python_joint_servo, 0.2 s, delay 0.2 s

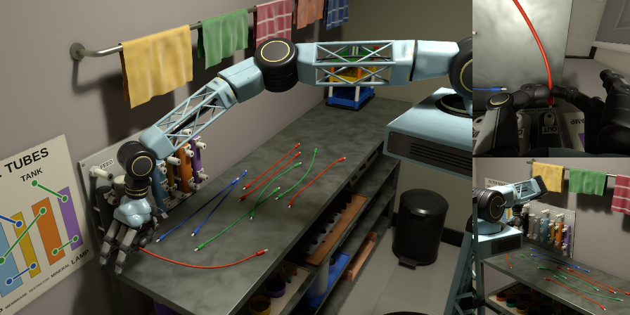R joints -24 89 59 56 -71 57 -24, 661 671 82, 4 13 -99, -16 98 12, 0, tips 0 -14 158, 30 98 174, 0 9 161, -30 98 175. Torso joints 749. Base. Camera -221 1161 867, 62 -64 -46, -73 -68 -4
arm.servo_j([-0.412, 1.552, 1.027, 0.982, -1.231, 1.001, -0.413])
arm.gripper.move(0.000)
arm.move_thumb(0.000, -0.014, 0.158)
arm.move_index(0.030, 0.098, 0.174)
arm.move_middle(0.000, 0.009, 0.161)
arm.move_ring(-0.030, 0.098, 0.175)
torso.move(0.749)
base.move(0.000, 0.000, 0.000)

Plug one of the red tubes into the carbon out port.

arm.servo_j([-0.413, 1.533, 1.019, 1.005, -1.287, 0.984, -0.301])
arm.move_thumb(0.000, -0.010, 0.156)
arm.move_index(0.030, 0.097, 0.175)
arm.move_middle(0.000, 0.002, 0.157)
arm.move_ring(-0.030, 0.097, 0.175)
torso.move(0.751)
